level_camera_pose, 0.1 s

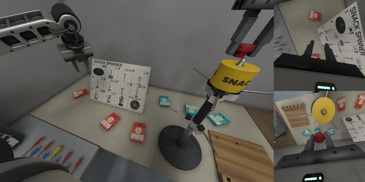R 254 66 232, 0 100 0, -96 0 28, 32. L -271 202 421, -27 91 32, 77 0 64, 36. Base. Head 20 40. Camera 505, 0 64 76, 100 0 0
R564516308500600500404500528032 L432550355473591532577500564036 B500500500 E500500

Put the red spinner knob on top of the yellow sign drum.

R556509302500600500400500509022
